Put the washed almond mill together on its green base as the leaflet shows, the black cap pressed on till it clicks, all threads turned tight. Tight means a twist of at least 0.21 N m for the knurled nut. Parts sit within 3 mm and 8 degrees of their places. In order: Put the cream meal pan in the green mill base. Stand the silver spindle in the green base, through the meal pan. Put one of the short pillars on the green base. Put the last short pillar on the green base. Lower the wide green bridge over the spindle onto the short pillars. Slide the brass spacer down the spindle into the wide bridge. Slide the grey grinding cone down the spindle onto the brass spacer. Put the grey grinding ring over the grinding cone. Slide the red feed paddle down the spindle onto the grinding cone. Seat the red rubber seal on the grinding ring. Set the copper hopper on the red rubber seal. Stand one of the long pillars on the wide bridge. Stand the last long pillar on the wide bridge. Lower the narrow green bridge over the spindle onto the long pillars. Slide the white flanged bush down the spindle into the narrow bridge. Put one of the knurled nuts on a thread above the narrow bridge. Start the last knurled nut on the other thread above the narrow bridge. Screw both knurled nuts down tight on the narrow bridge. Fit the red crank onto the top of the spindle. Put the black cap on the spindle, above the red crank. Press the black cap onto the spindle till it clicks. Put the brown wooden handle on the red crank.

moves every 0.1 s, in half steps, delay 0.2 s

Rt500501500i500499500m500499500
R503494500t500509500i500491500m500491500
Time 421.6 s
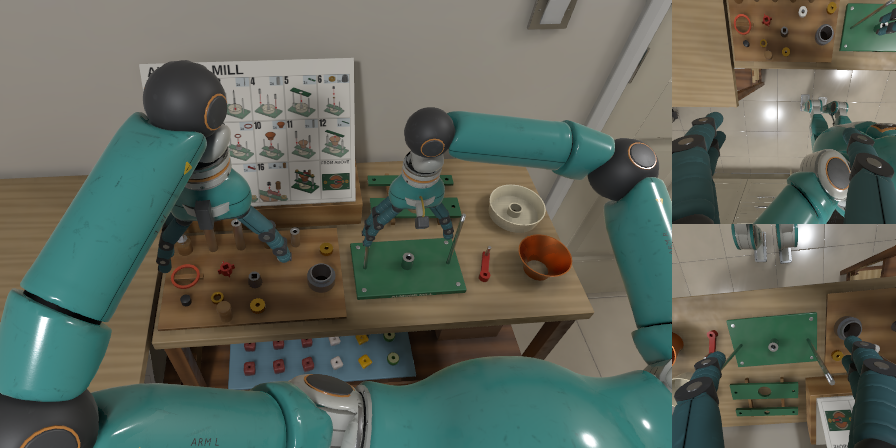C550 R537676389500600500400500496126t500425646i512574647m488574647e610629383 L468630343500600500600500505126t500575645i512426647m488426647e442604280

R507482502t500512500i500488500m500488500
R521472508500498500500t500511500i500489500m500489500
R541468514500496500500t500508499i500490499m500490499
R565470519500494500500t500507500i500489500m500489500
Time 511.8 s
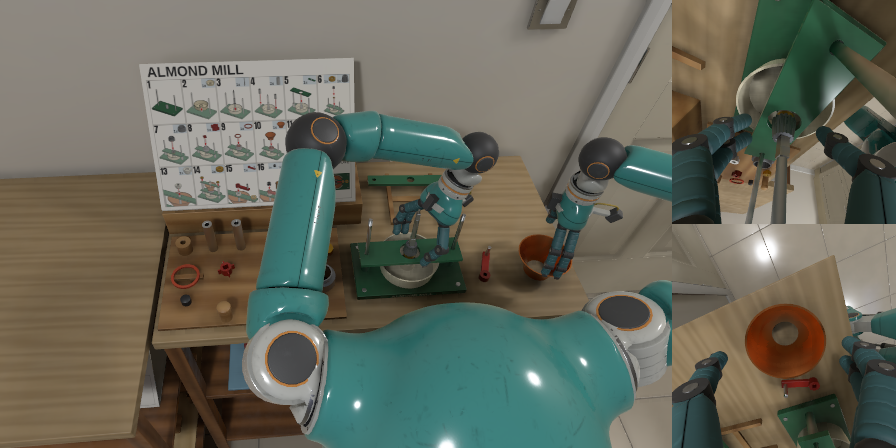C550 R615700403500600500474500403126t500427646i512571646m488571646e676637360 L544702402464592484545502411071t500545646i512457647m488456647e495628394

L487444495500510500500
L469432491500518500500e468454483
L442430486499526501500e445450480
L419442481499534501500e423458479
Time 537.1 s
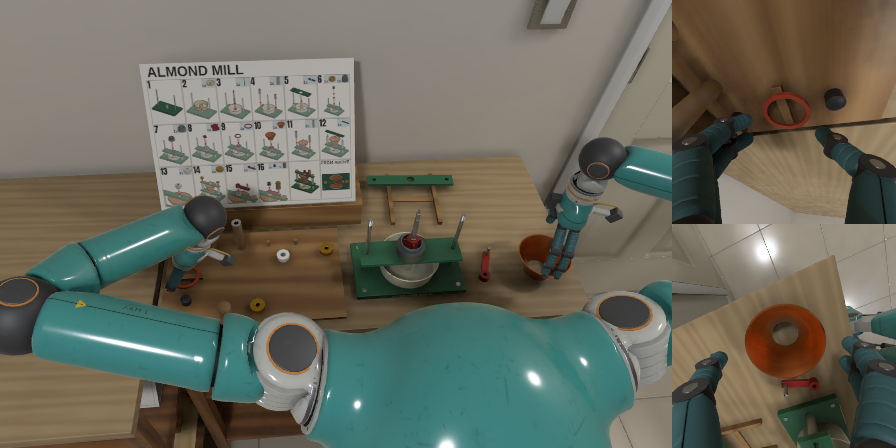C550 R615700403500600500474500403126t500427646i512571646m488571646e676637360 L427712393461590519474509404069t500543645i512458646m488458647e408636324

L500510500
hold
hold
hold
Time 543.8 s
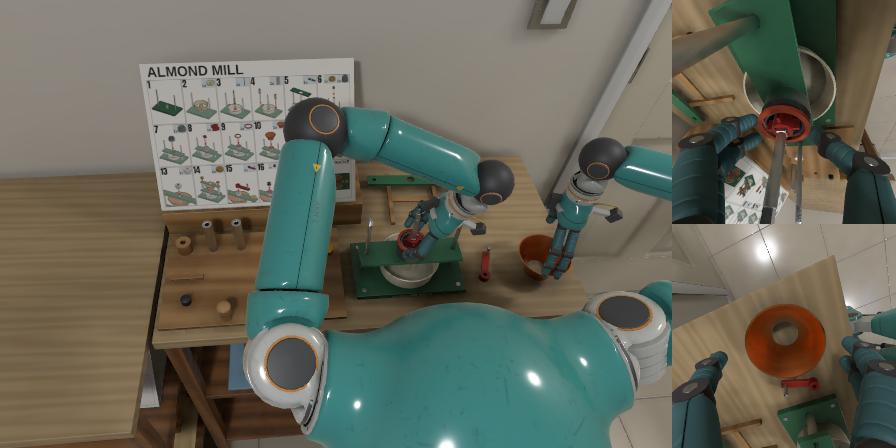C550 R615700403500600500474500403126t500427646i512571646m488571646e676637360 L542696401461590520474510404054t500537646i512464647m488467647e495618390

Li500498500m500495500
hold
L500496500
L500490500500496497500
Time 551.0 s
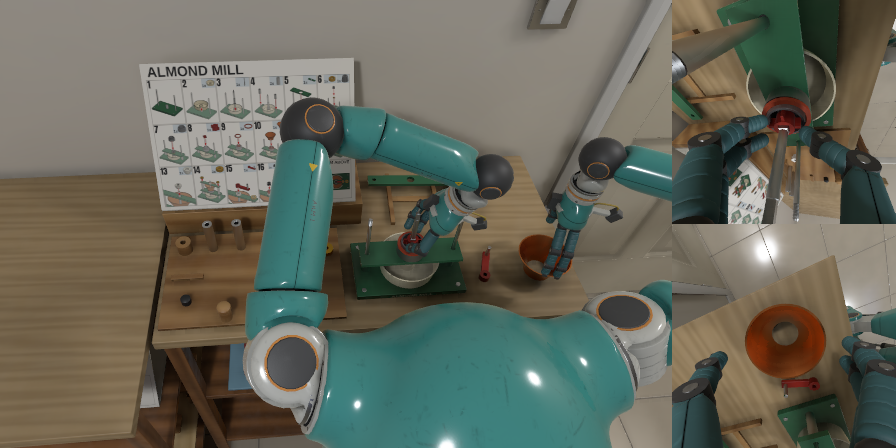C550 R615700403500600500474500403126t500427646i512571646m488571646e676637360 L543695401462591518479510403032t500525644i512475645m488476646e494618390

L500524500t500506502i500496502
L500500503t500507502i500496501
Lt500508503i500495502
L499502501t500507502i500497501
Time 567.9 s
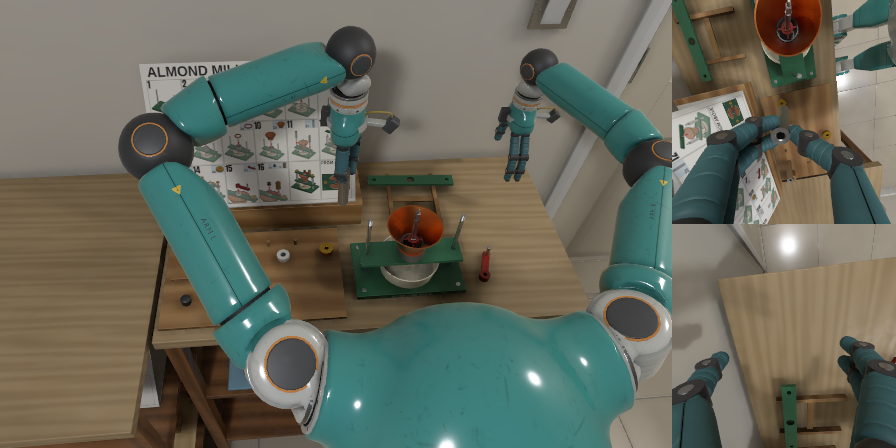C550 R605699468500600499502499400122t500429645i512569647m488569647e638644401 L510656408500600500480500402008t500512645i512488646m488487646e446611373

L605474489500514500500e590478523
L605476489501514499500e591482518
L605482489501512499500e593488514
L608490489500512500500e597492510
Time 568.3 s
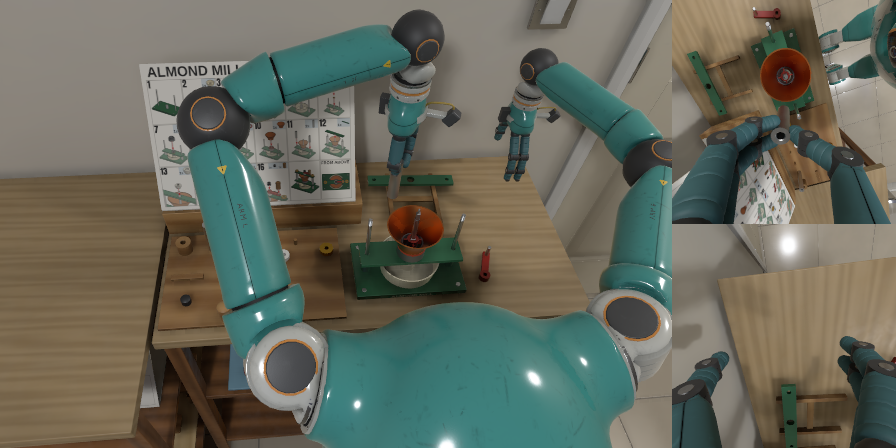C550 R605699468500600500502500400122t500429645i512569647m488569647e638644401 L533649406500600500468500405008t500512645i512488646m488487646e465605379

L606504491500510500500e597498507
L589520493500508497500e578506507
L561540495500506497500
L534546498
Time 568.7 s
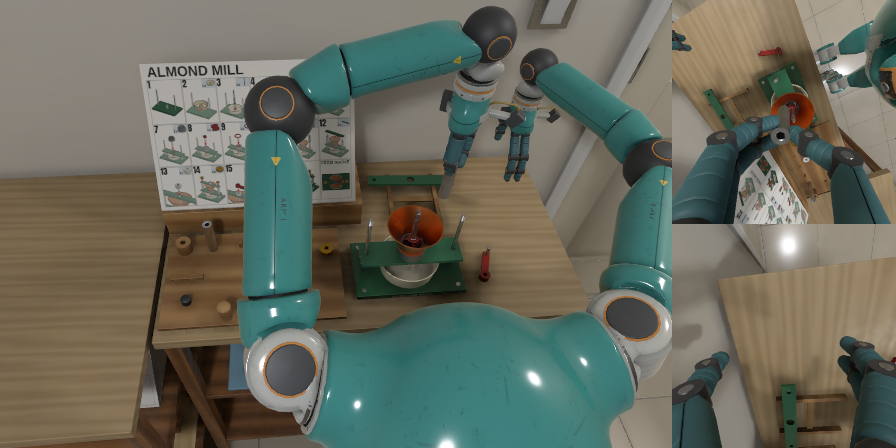C550 R605699468500600500502500400122t500429645i512569647m488569647e638644401 L556647404500600499460500408008t500512645i512488646m488487646e486604382

L514540500
L503524500
L499510499
hold
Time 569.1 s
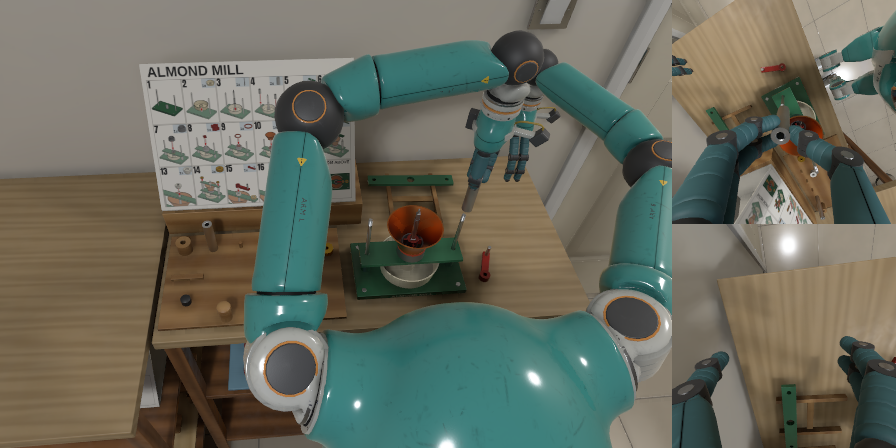C550 R605699468500600500502500400122t500429645i512569647m488569647e638644401 L566656403501600499458500409008t500512645i512488646m488487646e493607384

L500500500
hold
Rt500510500i500492500m500491500 L499504501503500500500
Rt500513500i500488500m500488500 L499510501506500500500
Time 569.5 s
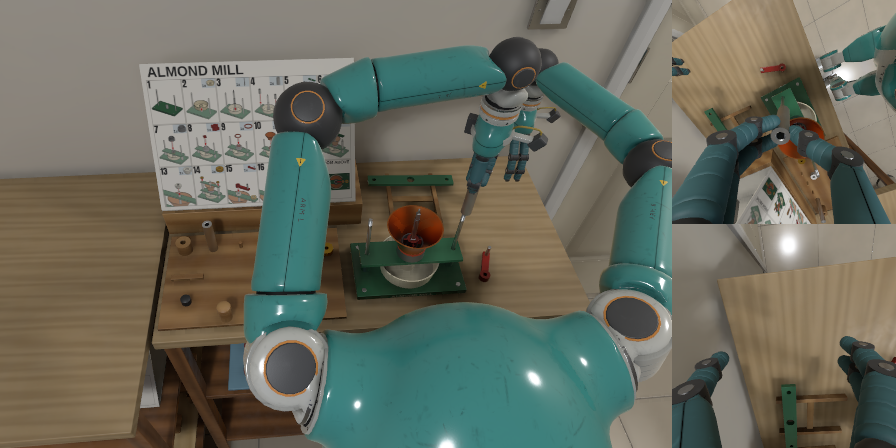C550 R605699468500600500502500400122t500429645i512569647m488569647e638644401 L565657403502600499458500409008t500512645i512488646m488487646e493608384

Rt500512500i500488500m500488500 L499516501506500500500
Rt500508500i500489500m500489500 L499524501
Rt500505500i500488500m500488500 L499530501501500499500
Rt500504500i500488500m500488500 L500530500
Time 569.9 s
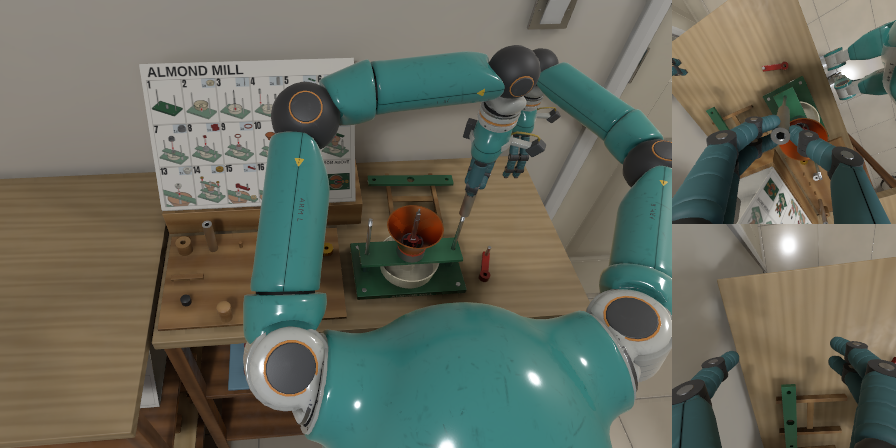C550 R605699468500600500502500400098t500442645i512557647m488557647e638644401 L565660403502600503458503410008t500512645i512488646m488487646e492608385

Rt500505500i500489500m500488500 L500534500
Rt500507500i500488500m500488500 L500544500e498512507
Rt500509500i500488500m500488500 L501554501
Rt500509500i500489500m500490500 L500562503
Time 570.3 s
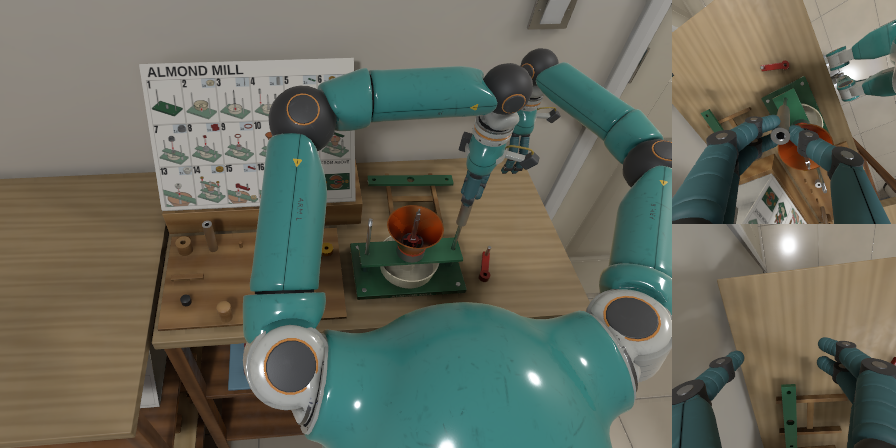C550 R605699468500600500502500400079t500447646i512544647m488543647e638644401 L565667403502600503458504409008t500512645i512488646m488487646e491611387

Rt500509500i500495500m500495500 L499562501
Rt500509500i500496500m500496500 L499560501
Rt500511500 L500550503
Rt500504499i500494499m500494499 L500534503
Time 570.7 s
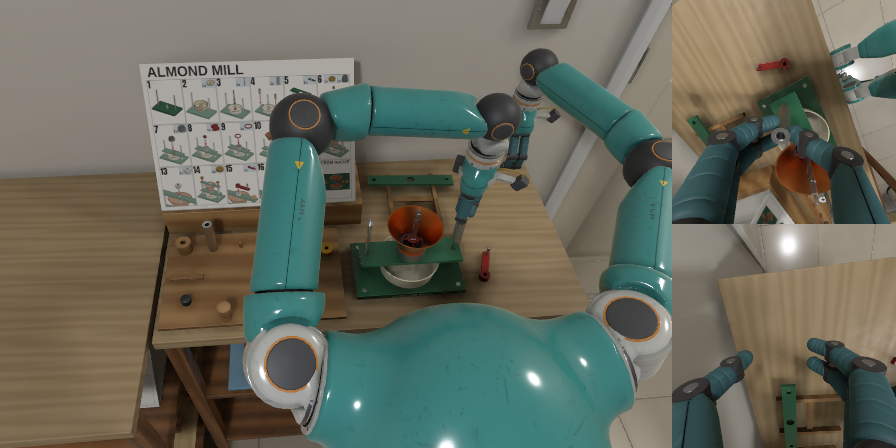C550 R605699468500600500502500400058t500458646i512533647m488533647e638644401 L565681403502600503457503410007t500512645i512488646m488488646e490615389

Rt500502500i500499500m500499500 L500520503
Rt500504499i500497499m500497499
Rt500512498i500493499m500493499
Rt500502500i500499500m500499500
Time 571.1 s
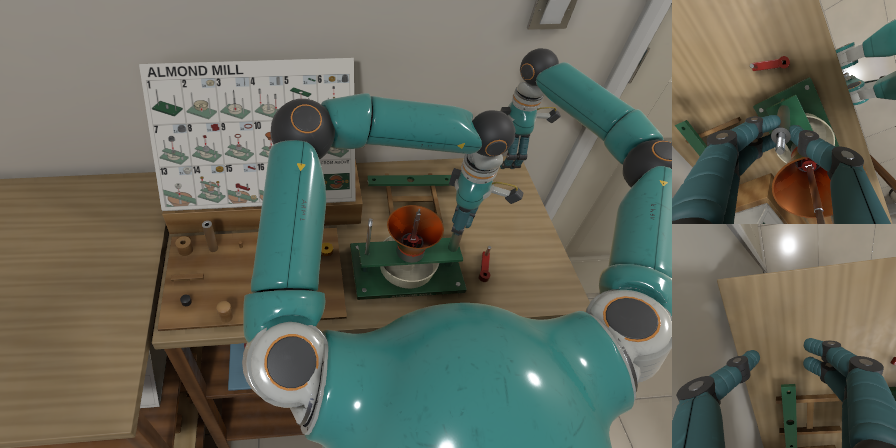C550 R605699468500600500502500400048t500464645i512530646m488529646e638644401 L565687403502600503457503410007t500512645i512488646m488488646e490619391

Rt500499501i500503501m500503501
Ri500505501 Lt500491496i500508497m500507497
Lt500501500i500501500m500501500
Lt500501500i500499500m500498500
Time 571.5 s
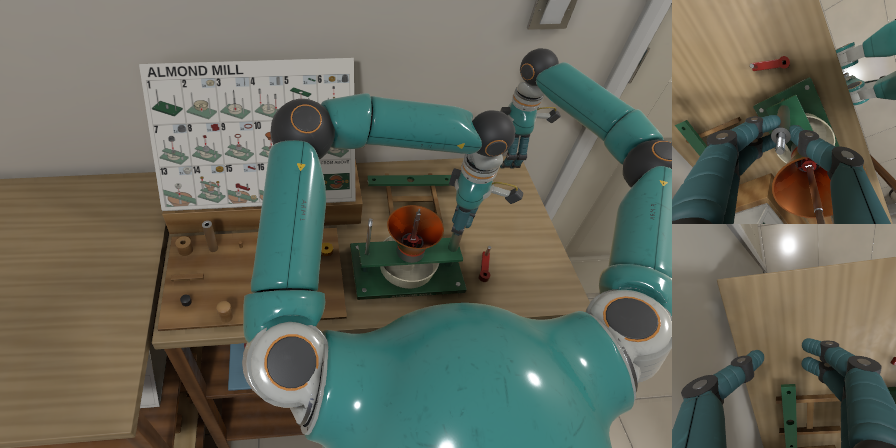C550 R605699468500600500502500400043t500469645i512529647m488528646e638644401 L565687403502600503457504410007t500512645i512488646m488488646e490619391

Lt500502500i500497500m500497500
Lt500503500i500496500m500496500
Lt500507500i500491500m500492500
Lt500512500i500488500m500490501
Lt500509500i500491500
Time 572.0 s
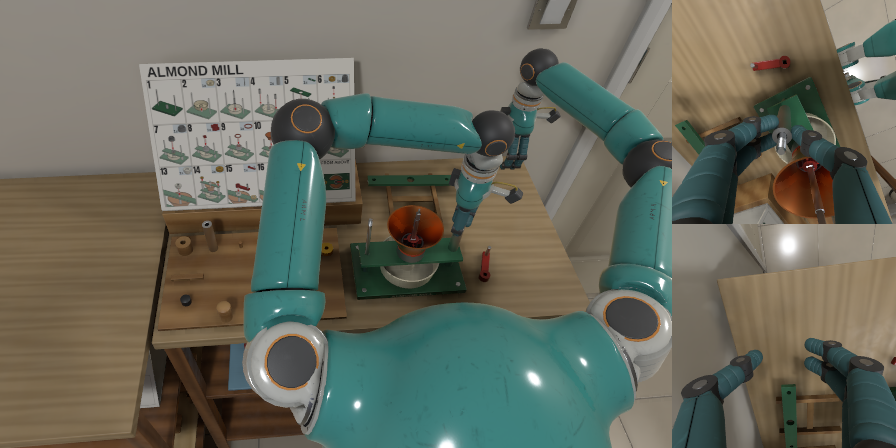C550 R605699468500600500502500400046t500468646i512531647m488530647e638644401 L565687403502600503458504410014t500516646i512485647m488485646e490619391

Lt500505500
hold
L500494500m500499500
L500482500
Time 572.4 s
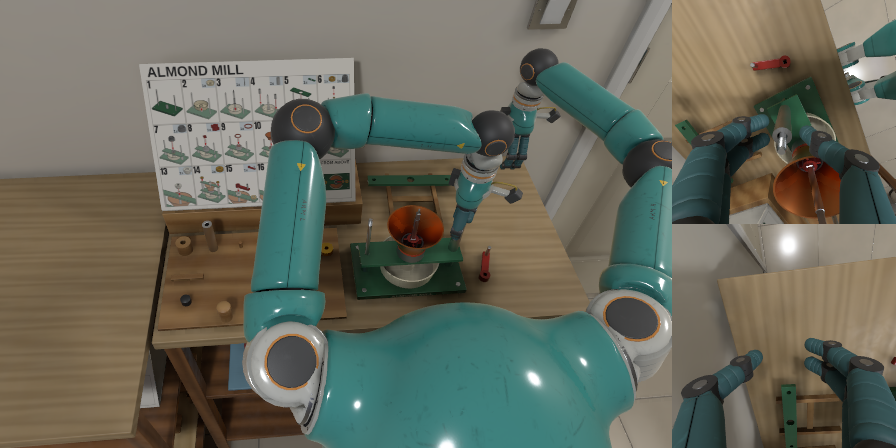C550 R605699468500600500502500400046t500468646i512531647m488530647e638644401 L565687403502600503458504410034t500526646i512475647m488476647e490619391

L499464499e500476489
L496444498
L479434501500496500500
L452436504500494500500
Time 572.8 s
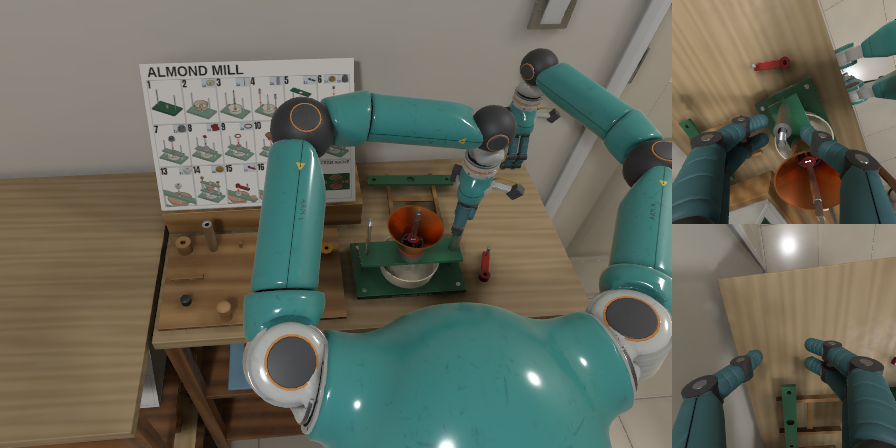C550 R605699468500600500502500400046t500468646i512531647m488530647e638644401 L565683403502600503457503410034t500526646i512475647m488475647e490617390

L425448505500492500500
L406460506499488501500
L397472507499486501500e410488477
L395482508499486501500e407492472
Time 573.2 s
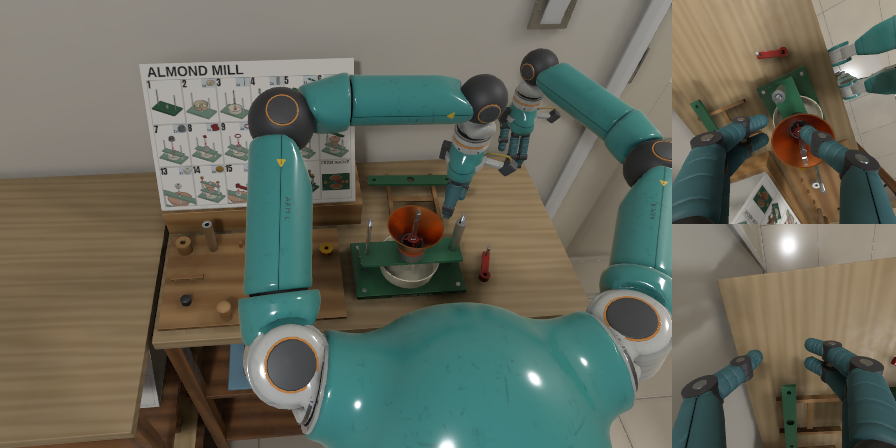C550 R605699468500600500502500400046t500468646i512531647m488530647e638644401 L556670404502600503461504408034t500526646i512475647m488475647e481611387

L395488508499484501500e409500470
L395492508499482501500e412506468
L392496508499482501500e412510462
L392502508499482501500e418514459
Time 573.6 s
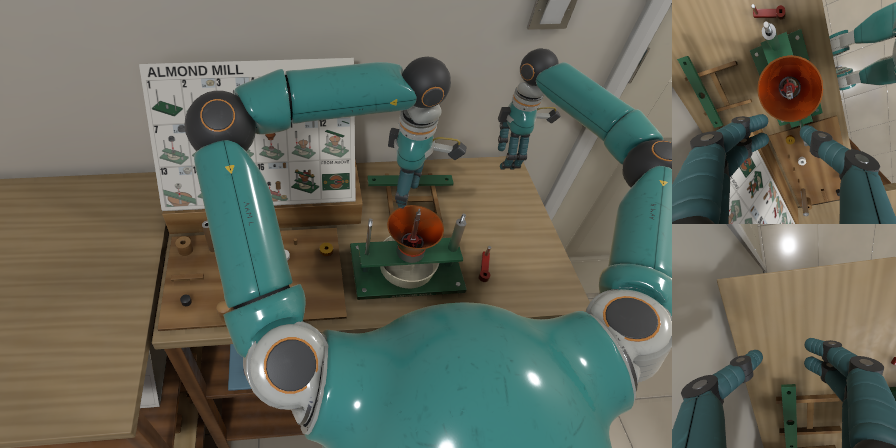C550 R605699468500600500502500400046t500468646i512531647m488530647e638644401 L533665406501600503472503404034t500526646i512475647m488475647e461610381

L394504509499480501500e424516457
L394506509499480501500e426520454
L394508507499480501500e432524454
L394510507499480501500e436522450
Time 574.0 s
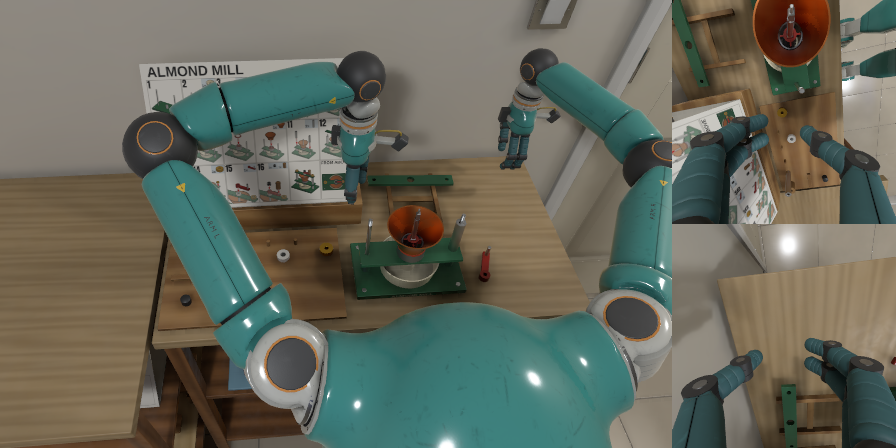C550 R605699468500600500502500400046t500468646i512531647m488530647e638644401 L509665407501600502486502401034t500526646i512475647m488475647e442613372

L394514507499480501500e442520447
L395516508500482500500
L396520510500482500500
L396524510499482501500
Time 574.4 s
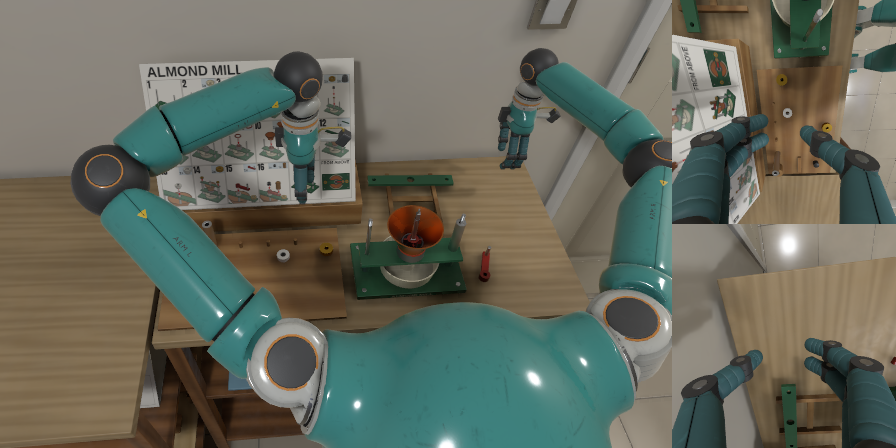C550 R605699468500600500502500400046t500468646i512531647m488530647e638644401 L486668409500600501501501400034t500526646i512475647m488475647e428618361

L398526508499484501500
L398530508500484500500
L402538507500486500500
L405548507499488501500
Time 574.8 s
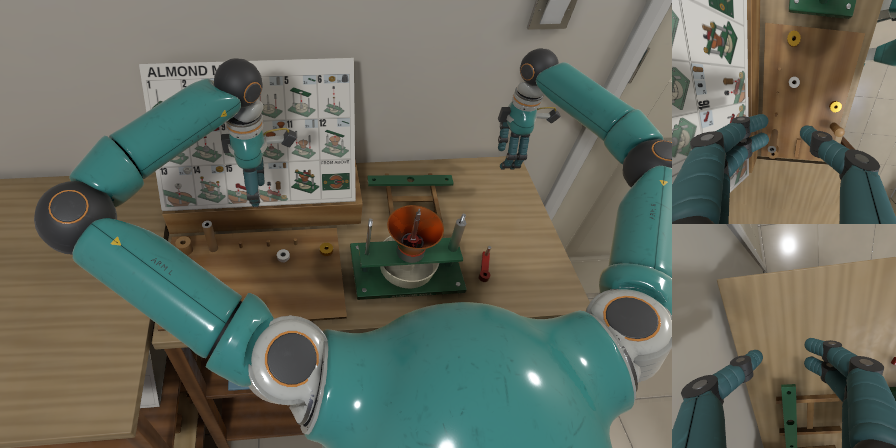C550 R605699468500600500502500400046t500468646i512531647m488530647e638644401 L463672411500600501514501401034t500526646i512475647m488475647e419624351

L421552506499490501500
L442556505500492500500e489510480
L465550503501494501500
L484538501
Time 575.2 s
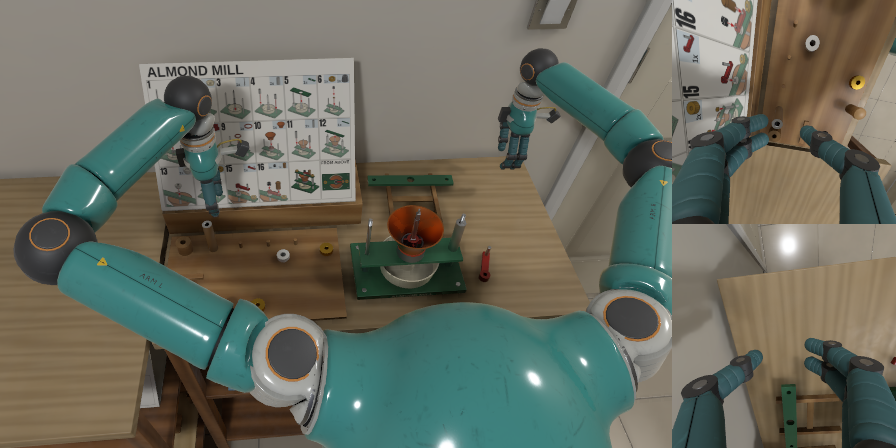C550 R605699468500600500502500400046t500468646i512531647m488530647e638644401 L443682412500600500523500403034t500526646i512475647m488475647e414630344

L496524501
L500510500500500500500
hold
hold
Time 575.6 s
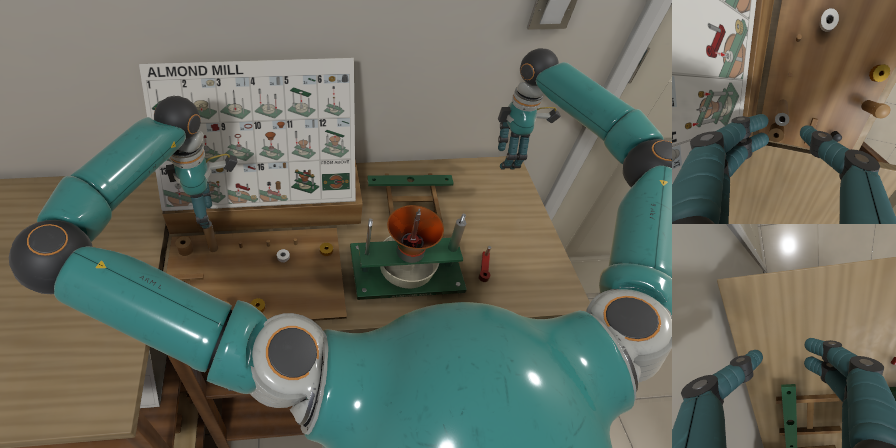C550 R605699468500600500502500400046t500468646i512531647m488530647e638644401 L438691413500600501526501403034t500526646i512475647m488475647e413631342

hold
L501510501
L500520503
L499534501
L500540500
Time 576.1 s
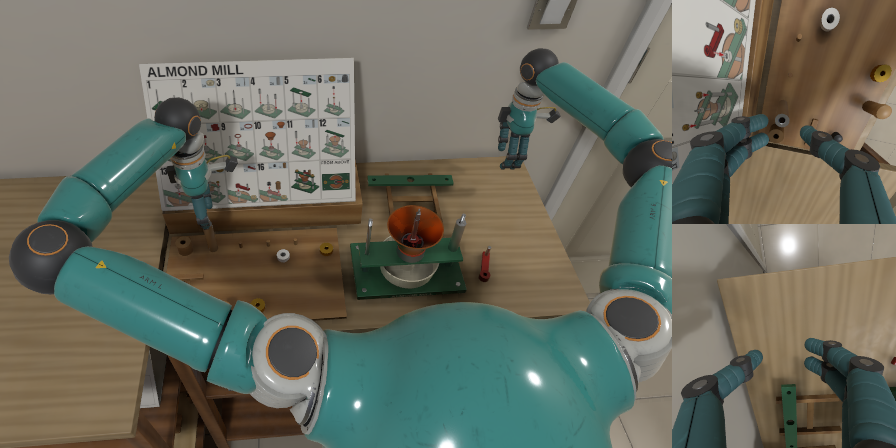C550 R605699468500600500502500400046t500468646i512531647m488530647e638644401 L438692413500600501526500403034t500526646i512475647m488475647e413631342

L500536500
L500526500
L500514500
hold
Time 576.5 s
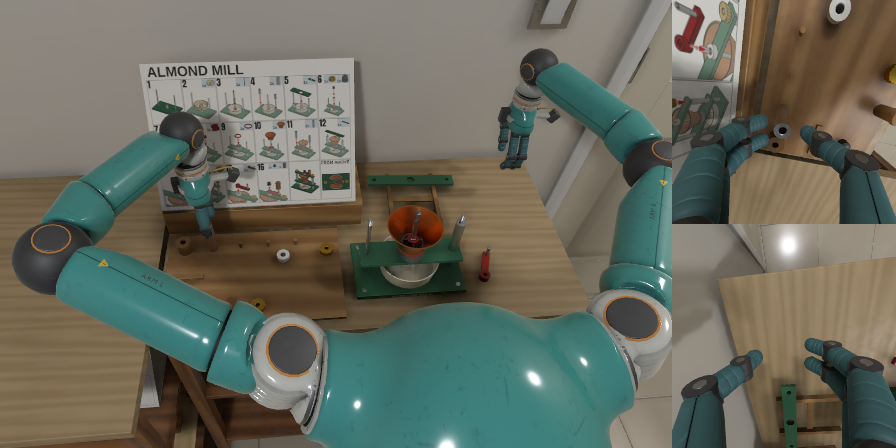C550 R605699468500600500502500400046t500468646i512531647m488530647e638644401 L438699413500600500526500403034t500526646i512475647m488475647e413633343

hold
Lt500495500i500505500m500505500
Lm500506500
Lt500494500i500505500
Lt500494500i500505500m500506500
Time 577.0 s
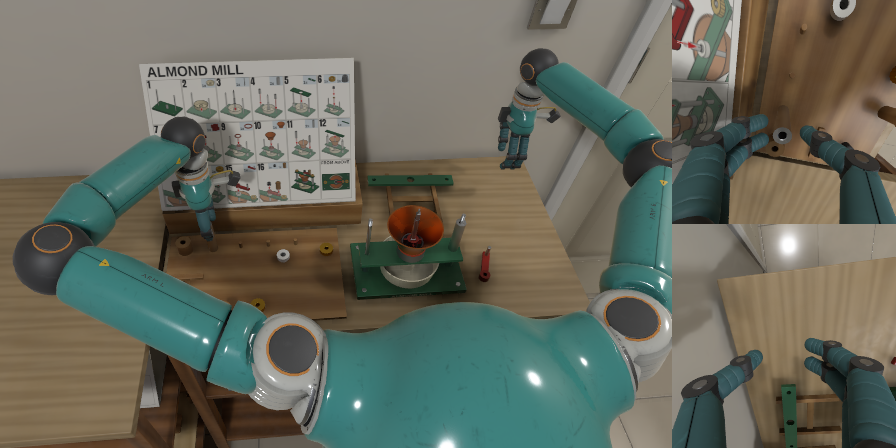C550 R605699468500600500502500400046t500468646i512531647m488530647e638644401 L438701413500600500526500403033t500526646i512475647m488476647e413633343

Lt500494500i500505500m500506500
Lt500494500i500505500m500506500
Lt500494500i500505500m500506500
Lt500494500i500505500m500506500
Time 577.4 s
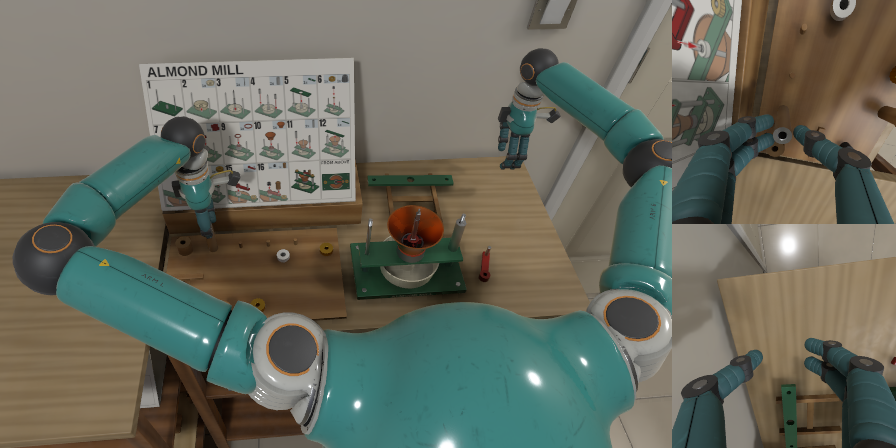C550 R605699468500600500502500400046t500468646i512531647m488530647e638644401 L438701413500600500526500403019t500518646i512482647m488483647e413633343

Lt500499500i500505500m500501500
Lt500498499i500501499m500503499
Lt500491496i500506498m500508497
Lt500483493i500510496m500513495
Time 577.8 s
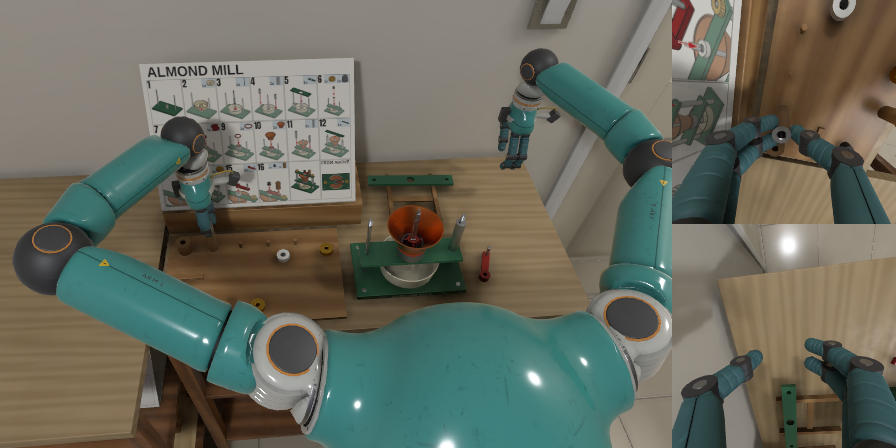C550 R605699468500600500502500400046t500468646i512531647m488530647e638644401 L438701413500600500526500403011t500514646i512486647m488487648e413633343

L500498500t500484493i500510496m500512495
L500488500i500510496m500512495
L500474500
L504456499
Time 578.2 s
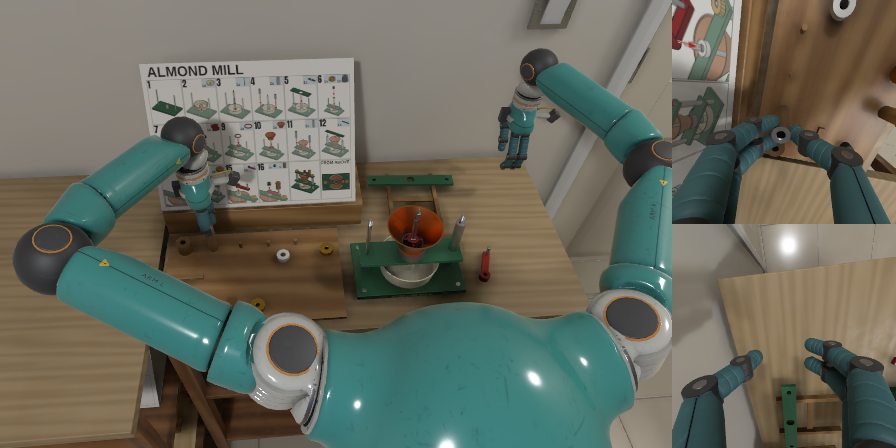C550 R605699468500600500502500400046t500468646i512531647m488530647e638644401 L438701413500600500526500403008t500512646i512487647m488488647e413633343

L514438498499504499500
L533426494499508499500
L553420492500510500500i500511495m500513494
L568424488500512500500t500484493i500512495m500515494e516472517
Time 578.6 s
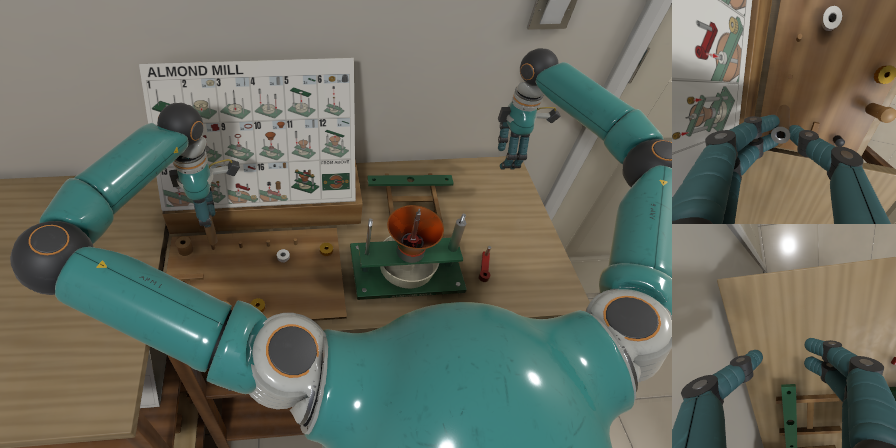C550 R605699468500600500502500400046t500468646i512531647m488530647e638644401 L440692413501600500525500403008t500512645i512487647m488488647e413631342

L578430487500516500500t500482491i500514494m500516493
L583436486500518500500t500481491
L585442486500518500500m500516493
L588446486500518500500
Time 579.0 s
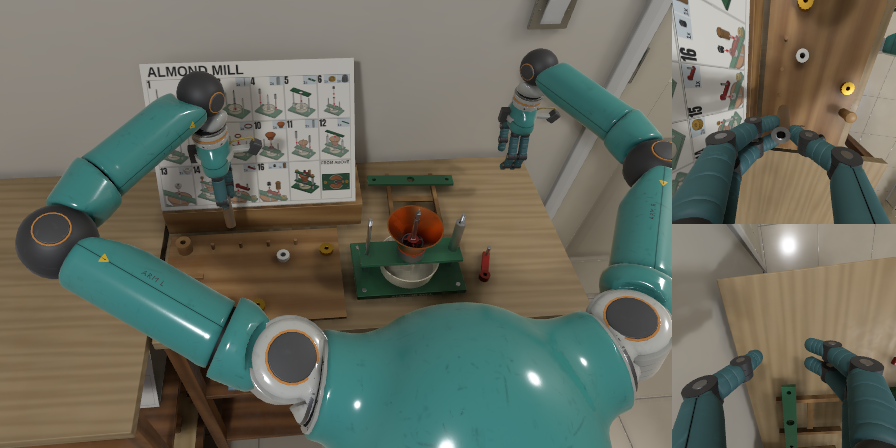C550 R605699468500600499502499400046t500468646i512531647m488530647e638644401 L453676410501600501515501401008t500512645i512487646m488488647e416626346

L590450484499520501500e536466538
L592454484497520500500e541462538
L595456485499520499500
L597460486501520499500
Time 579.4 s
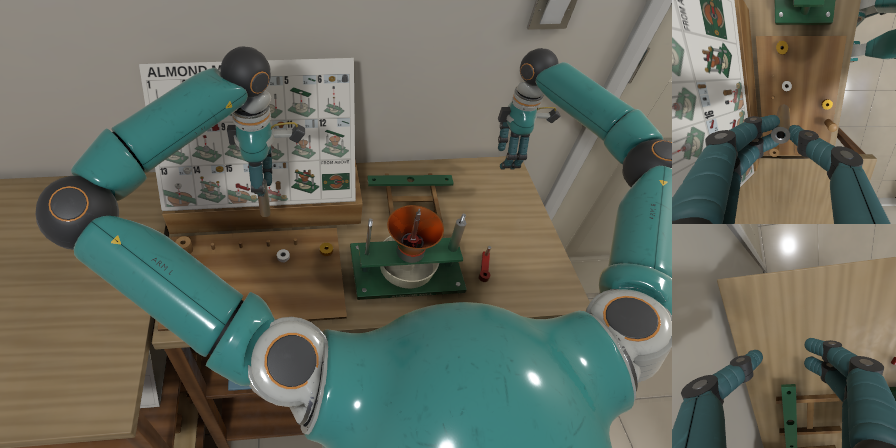C550 R605699468500600500502500400046t500468646i512531647m488530647e638644401 L472664407500600501501501400007t500512645i512487646m488488647e422620353

L595462485501518499500
L597468483500516500500e558466539
L600472483500516500500e565464537
L597480486499514499500e565470535
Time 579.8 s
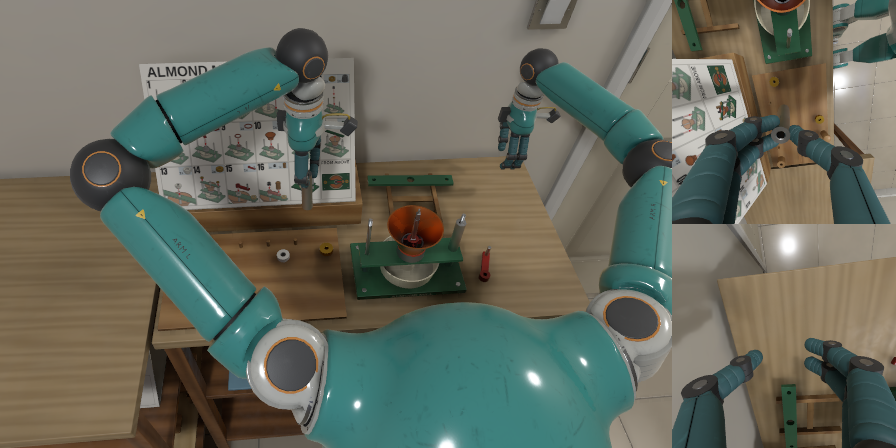C550 R605699468500600500502500400046t500468646i512531647m488530647e638644401 L493655404500600501487501401007t500512645i512487646m488488647e433613362

L590492487499512499500e561476530
L571510488500508500500e547488527
L550526492e530500521
L524532496501502499500
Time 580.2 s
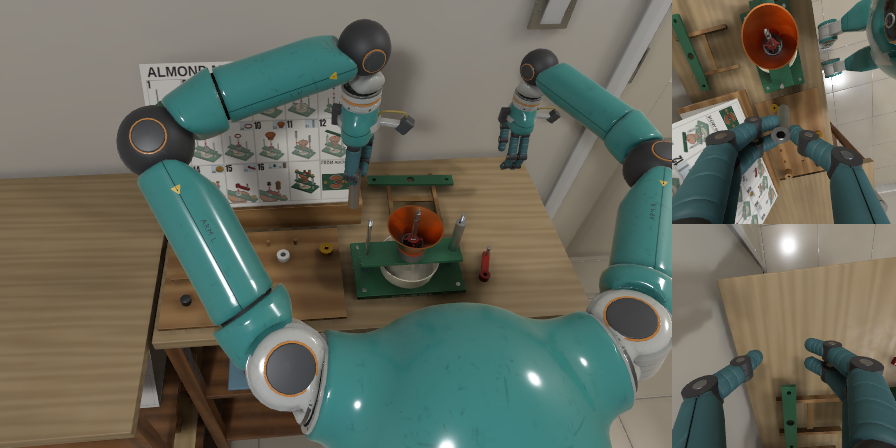C550 R605699468500600499502499400046t500468646i512531647m488530647e638644401 L514651400500600500476500403007t500512645i512487646m488488647e447606370

L506528500t500487494i500510496m500513495
L499514501499500499500m500512495
hold
hold
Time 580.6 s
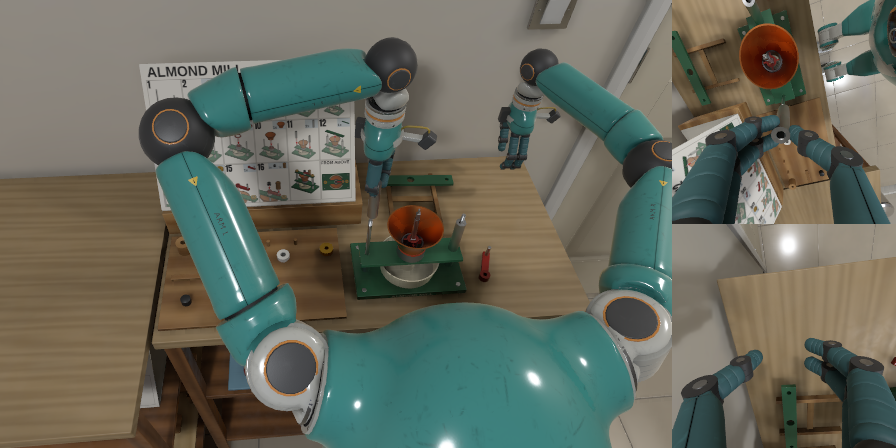C550 R605699468500600500502500400046t500468646i512531647m488530647e638644401 L521656399500600501474501403008t500512645i512487646m488488647e451607373

hold
L499506499504500499500
L499512499507500499500
L497520500506500500500
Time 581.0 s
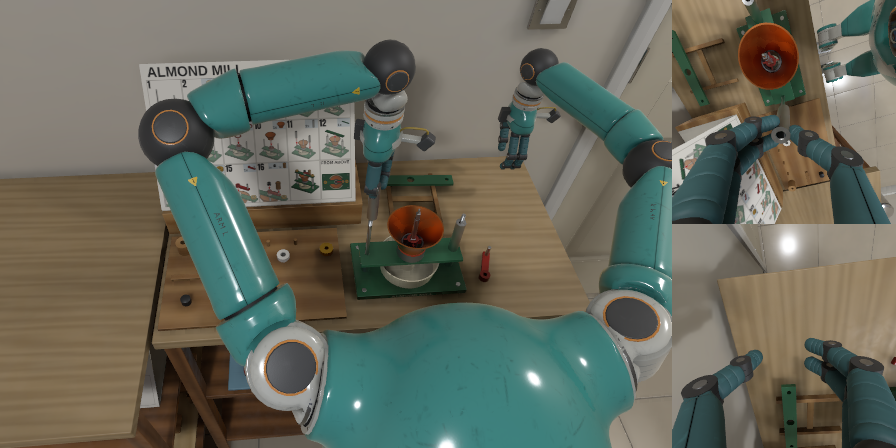C550 R605699468500600500502500400046t500468646i512531647m488530647e638644401 L521657399500600500474500403008t500512645i512487646m488488647e451607374

L499526501
L500530500501500501500
L500532500
L500540500e497508506
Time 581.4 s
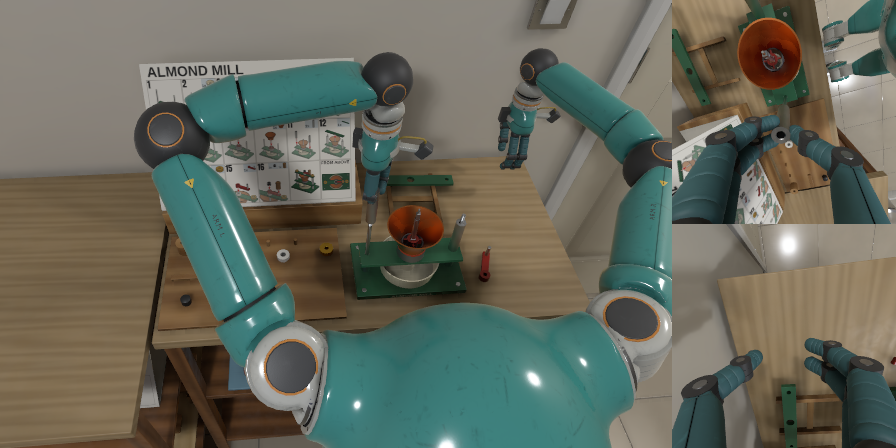C550 R605699468500600500502500400046t500468646i512531647m488530647e638644401 L520661399501600503474503403008t500512645i512487646m488488647e449609374

L499550501
L501558501
L501564501
L499560501
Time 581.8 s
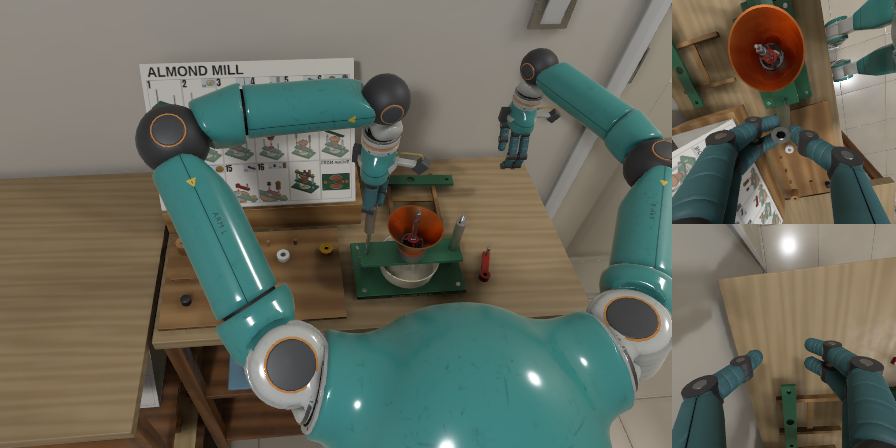C550 R605699468500600500502500400046t500468646i512531647m488530647e638644401 L520670399500600504474504404008t500512645i512487646m488488647e449611375

L499554501e498518510
L500542503t500486494m500513495e501512507
L500528503t500484493i500512496m500514494e503508506
L499514501t500482491i500513495m500516493
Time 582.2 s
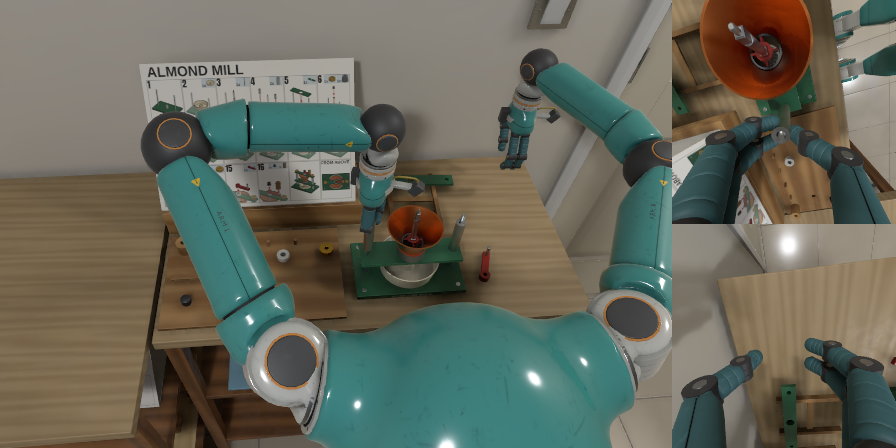C550 R605699468500600500502500400046t500468646i512531647m488530647e638644401 L520683399500600504474504404008t500513645i512487646m488488647e448616379

Lt500481491
Li500513494
hold
Lt500486494i500510496m500512495
